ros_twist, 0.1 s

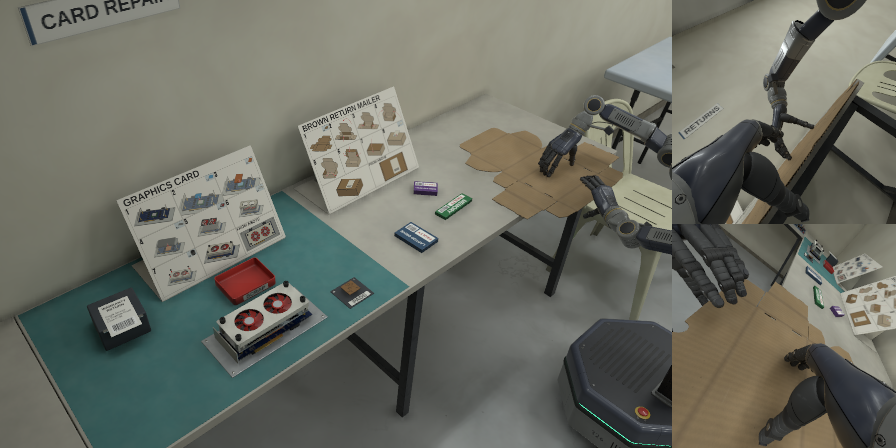R 542 -40 819, -1 -3 -100, 17 99 -3, 96, tips 15 -12 123, 21 106 124, 5 106 125, -13 107 122, -28 104 102. L 380 45 820, 77 -24 -59, -43 48 -77, 96, tips 15 12 123, 21 -106 124, 4 -106 125, -13 -107 122, -28 -104 102. Base. Camera -289 1686 1988, 60 -50 -63, -64 -77 0

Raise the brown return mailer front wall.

right_twist: {linear: {x: -0.001, y: 0.004, z: -0.037}, angular: {x: 0.00, y: 0.00, z: 0.00}}
right_gripper: {position: 0.096}
right_thumb: {thumb_x: 0.000, thumb_y: 0.000, thumb_z: 0.000}
right_index: {index_x: 0.000, index_y: 0.000, index_z: 0.000}
right_middle: {middle_x: 0.000, middle_y: 0.000, middle_z: 0.000}
right_ring: {ring_x: 0.000, ring_y: 0.000, ring_z: 0.000}
right_little: {little_x: 0.000, little_y: 0.000, little_z: 0.000}
left_twist: {linear: {x: 0.083, y: 0.001, z: 0.007}, angular: {x: 0.00, y: 0.00, z: 0.00}}
left_gripper: {position: 0.096}
left_thumb: {thumb_x: 0.000, thumb_y: 0.000, thumb_z: 0.000}
left_index: {index_x: 0.000, index_y: 0.000, index_z: 0.000}
left_middle: {middle_x: 0.000, middle_y: 0.000, middle_z: 0.000}
left_ring: {ring_x: 0.000, ring_y: 0.000, ring_z: 0.000}
left_little: {little_x: 0.000, little_y: 0.000, little_z: 0.000}
cmd_vel: {linear: {x: 0.000, y: 0.000}, angular: {z: 0.00}}
